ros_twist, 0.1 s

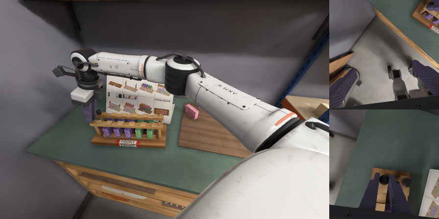R 652 -22 157, 20 24 -95, 77 -64 0, 21. L 480 216 404, 0 0 -100, 0 -100 0, 128. Base. Head -36 40. Camera 139 -50 533, 62 -45 -64, -59 -81 0

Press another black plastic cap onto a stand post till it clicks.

right_twist: {linear: {x: 0.003, y: -0.001, z: -0.038}, angular: {x: 0.00, y: 0.00, z: 0.00}}
right_gripper: {position: 0.000}
left_twist: {linear: {x: 0.000, y: 0.000, z: 0.000}, angular: {x: 0.00, y: 0.00, z: 0.00}}
left_gripper: {position: 0.128}
cmd_vel: {linear: {x: 0.000, y: 0.000}, angular: {z: 0.00}}
head: {pan: 0.00, tilt: 0.00}
